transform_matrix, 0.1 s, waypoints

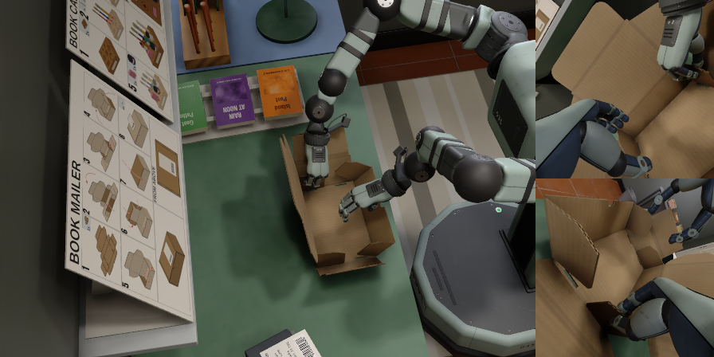R 565 -101 51, 25 -9 -97, 7 99 -8, 0, tips 12 31 104, 17 40 104, 6 41 104, -10 42 101. L 496 51 120, 23 -1 -97, -97 -1 -23, 57, tips 13 -5 104, 18 -73 105, 3 -74 105, -11 -75 102. Base. Camera 802 930 1653, -6 -55 -83, -97 21 -7
right matrix: -0.967 0.070 0.245 0.565 0.048 0.995 -0.092 -0.101 -0.251 -0.077 -0.965 0.051; gripper: 0.000; thumb: 0.012 0.031 0.104; index: 0.017 0.040 0.104; middle: 0.006 0.041 0.104; ring: -0.010 0.042 0.101
left matrix: 0.008 -0.972 0.234 0.496 -1.000 -0.011 -0.013 0.051 0.015 -0.233 -0.972 0.120; gripper: 0.057; thumb: 0.013 -0.005 0.104; index: 0.018 -0.073 0.105; middle: 0.003 -0.074 0.105; ring: -0.011 -0.075 0.102
base: 0.000 0.000 0.000

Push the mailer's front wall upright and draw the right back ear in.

right matrix: -0.970 0.069 0.235 0.564 0.047 0.994 -0.098 -0.103 -0.240 -0.084 -0.967 0.041; thumb: 0.017 0.064 0.086; index: 0.016 0.023 0.095; middle: 0.004 0.033 0.100; ring: -0.010 0.040 0.100
left matrix: 0.063 -0.977 0.206 0.473 -0.998 -0.062 0.012 0.065 0.001 -0.206 -0.978 0.113; gripper: 0.056
base: 0.000 0.000 -0.001
